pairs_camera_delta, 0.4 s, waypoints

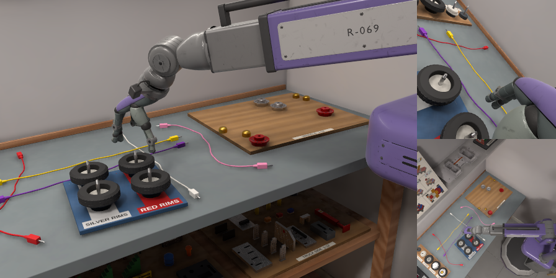R -169 7 948, 3 93 37, -81 -19 56, 93, tips 15 -7 122, 24 101 120, 7 102 123, -8 31 78, -18 32 70. Base. Camera 447, -3 -93 -37

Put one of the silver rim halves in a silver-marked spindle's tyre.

grip=-26 thumb thumb_x=+0 thumb_y=-3 thumb_z=+0 index index_x=-8 index_y=+2 index_z=-1 middle middle_x=+0 middle_y=-62 middle_z=-30 ring ring_x=+0 ring_y=+0 ring_z=+0 little little_x=+0 little_y=+0 little_z=+0
